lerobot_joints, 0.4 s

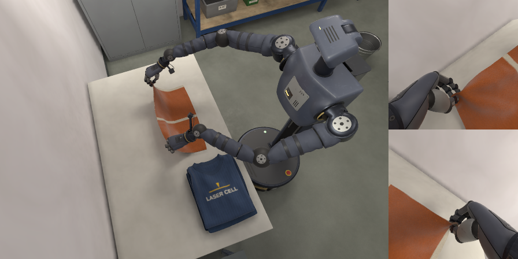R joints 65 53 -73 47 99 -30 -18, 708 -514 944, 23 6 -97, 97 -1 23, 0, tips 13 47 121, 22 55 125, 3 56 124, -12 50 122, -28 52 109. L joints 63 -2 -71 53 19 -52 60, 714 -87 931, 21 -13 -97, -97 10 -22, 1, tips 17 -43 123, 28 -58 125, 4 -60 126, -12 -51 122, -28 -54 109. Torso joints 759. Base. Camera 731 415 2113, -12 -42 -90, -94 35 -4
{"right_j1.pos": 65.3, "right_j2.pos": 53.4, "right_j3.pos": -72.8, "right_j4.pos": 46.9, "right_j5.pos": 98.9, "right_j6.pos": -29.5, "right_j7.pos": -17.8, "right_grip.pos": 0, "right_thumb_x.pos": 12.7, "right_thumb_y.pos": 46.6, "right_thumb_z.pos": 120.7, "right_index_x.pos": 22.3, "right_index_y.pos": 54.7, "right_index_z.pos": 125.4, "right_middle_x.pos": 3.0, "right_middle_y.pos": 56.3, "right_middle_z.pos": 124.4, "right_ring_x.pos": -12.2, "right_ring_y.pos": 50.3, "right_ring_z.pos": 121.6, "right_little_x.pos": -28.0, "right_little_y.pos": 51.6, "right_little_z.pos": 109.3, "left_j1.pos": 62.9, "left_j2.pos": -2.3, "left_j3.pos": -70.8, "left_j4.pos": 52.8, "left_j5.pos": 18.9, "left_j6.pos": -51.8, "left_j7.pos": 60.2, "left_grip.pos": 1, "left_thumb_x.pos": 17.1, "left_thumb_y.pos": -43.2, "left_thumb_z.pos": 122.5, "left_index_x.pos": 28.4, "left_index_y.pos": -58.3, "left_index_z.pos": 125.5, "left_middle_x.pos": 4.2, "left_middle_y.pos": -59.5, "left_middle_z.pos": 126.2, "left_ring_x.pos": -12.4, "left_ring_y.pos": -51.1, "left_ring_z.pos": 121.9, "left_little_x.pos": -27.6, "left_little_y.pos": -53.7, "left_little_z.pos": 108.8, "t1.pos": 759.4, "forward.pos": 0.0, "left.pos": 0.0, "turn_left.pos": 0.0}

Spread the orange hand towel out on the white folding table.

{"right_j1.pos": 63.5, "right_j2.pos": 55.7, "right_j3.pos": -72.2, "right_j4.pos": 50.4, "right_j5.pos": 99.2, "right_j6.pos": -27.6, "right_j7.pos": -17.7, "right_grip.pos": 0, "right_thumb_x.pos": 19.2, "right_thumb_y.pos": 72.1, "right_thumb_z.pos": 106.1, "right_index_x.pos": 19.5, "right_index_y.pos": 34.9, "right_index_z.pos": 115.6, "right_middle_x.pos": 4.3, "right_middle_y.pos": 46.4, "right_middle_z.pos": 120.3, "right_ring_x.pos": -12.2, "right_ring_y.pos": 50.3, "right_ring_z.pos": 121.7, "right_little_x.pos": -28.0, "right_little_y.pos": 51.6, "right_little_z.pos": 109.3, "left_j1.pos": 61.9, "left_j2.pos": -1.3, "left_j3.pos": -71.2, "left_j4.pos": 56.0, "left_j5.pos": 16.8, "left_j6.pos": -53.7, "left_j7.pos": 62.3, "left_grip.pos": 0, "left_thumb_x.pos": 20.1, "left_thumb_y.pos": -73.9, "left_thumb_z.pos": 105.3, "left_index_x.pos": 20.3, "left_index_y.pos": -38.5, "left_index_z.pos": 116.6, "left_middle_x.pos": 4.7, "left_middle_y.pos": -46.8, "left_middle_z.pos": 120.5, "left_ring_x.pos": -12.5, "left_ring_y.pos": -51.5, "left_ring_z.pos": 121.9, "left_little_x.pos": -27.5, "left_little_y.pos": -53.7, "left_little_z.pos": 108.8, "t1.pos": 759.3, "forward.pos": 0.1, "left.pos": 0.0, "turn_left.pos": 0.0}
